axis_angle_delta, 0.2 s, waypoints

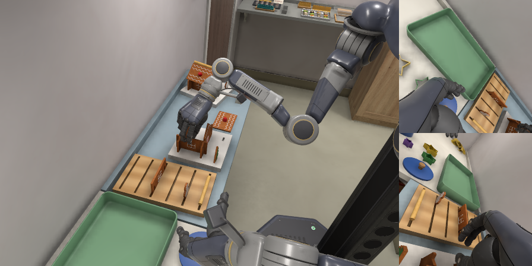R 555 -45 107, 18 9 -98, 50 85 17, 18, tips 15 30 124, 24 63 125, 7 64 125, -10 40 66, -21 39 59. L 490 315 225, 13 -92 -37, -66 -36 66, 96, tips 15 12 123, 21 -106 124, 4 -106 125, -13 -107 122, -28 -104 102. Base. Camera 492 633 722, 4 -75 -66, -99 -10 5

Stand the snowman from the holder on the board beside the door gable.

right position: -0.1 1.7 -0.1; rotation: 0.57 0.35 -0.75 9.4; gripper: 1.8; thumb: 0.0 0.1 0.0; index: 0.0 -0.1 0.0; middle: 0.0 0.0 0.0; ring: 0.0 0.1 -0.1; little: 0.0 0.0 0.0
left position: 0.0 0.0 0.0; rotation: 0.67 0.59 -0.46 0.2
base: 0.0 0.0 0.0
